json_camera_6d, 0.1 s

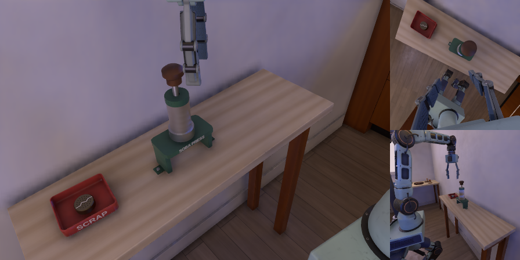R 4 -124 551, 8 74 67, 16 -67 72, 80. Base. Camera 597, -8 -74 -67
{"arm": {"position": [0.004, -0.124, 0.551], "rotation": [-0.984, -0.048, 0.170, 0.158, -0.673, 0.723], "gripper": 0.080}, "base": [0.000, 0.000, 0.000]}

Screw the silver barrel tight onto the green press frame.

{"done": true}
